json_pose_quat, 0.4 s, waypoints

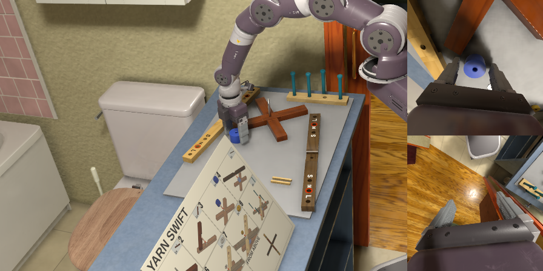R 318 -145 311, 0 0 -100, 0 100 0, 94. L 383 517 31, 0 0 -100, -95 -32 0, 68. Base. Camera -1062 898 1078, 81 -15 -57, -29 -94 -16
{"right": {"position": [0.318, -0.145, 0.311], "rotation": [0.001, 0.000, -1.000, 0.001], "gripper": 0.094}, "left": {"position": [0.383, 0.517, 0.031], "rotation": [0.001, -0.814, 0.581, 0.001], "gripper": 0.068}, "base": [0.000, 0.000, 0.000]}

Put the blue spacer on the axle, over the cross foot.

{"left": {"gripper": 0.045}}
